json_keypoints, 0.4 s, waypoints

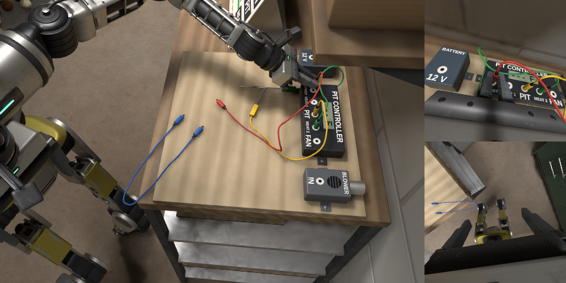R 324 -106 1194, 0 0 -100, 0 -100 0, 110. L 575 525 944, 78 30 -56, 36 -93 0, 12. Base. Camera 667 -175 1667, -28 48 -83, 89 45 -4
{"right": {"points": [324.0, -106.5, 1313.6, 324.1, -41.4, 1193.7, 324.1, -171.4, 1193.6]}, "left": {"points": [482.4, 488.8, 1010.3, 581.3, 510.0, 943.7, 569.6, 539.8, 943.6]}, "base": [0.0, 0.0, 0.000]}

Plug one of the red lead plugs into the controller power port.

{"right": {"points": [323.7, -107.2, 1313.4, 323.8, -42.2, 1193.4, 323.9, -172.2, 1193.4]}, "left": {"points": [481.9, 488.5, 998.4, 578.6, 515.4, 931.9, 571.3, 534.1, 931.8]}, "base": [-0.5, -0.1, 0.000]}
